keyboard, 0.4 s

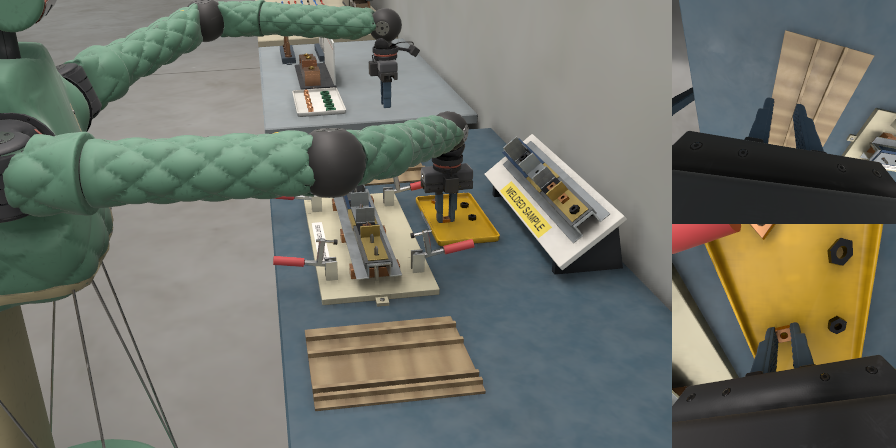R 228 731 1557, 0 100 0, 99 0 14, 18. L 117 576 1988, 0 100 -1, 11 -1 -99, 26. Base. Camera 748, -2 43 90, 100 4 0

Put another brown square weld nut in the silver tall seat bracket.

R> r38 x18
